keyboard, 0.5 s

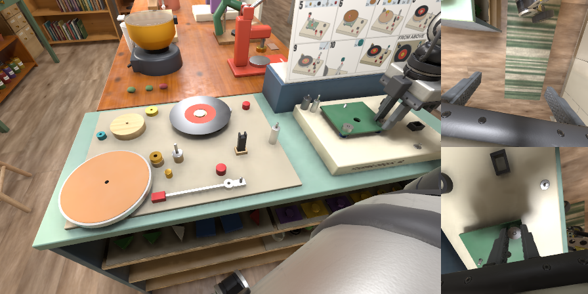R 400 320 376, 0 100 0, 14 0 -99, 21. L -429 184 -52, 0 100 0, 4 0 -100, 110. Base. Head -32 48. Camera 395, 0 74 67, 100 0 0

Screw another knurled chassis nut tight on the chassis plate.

R> e15 x10
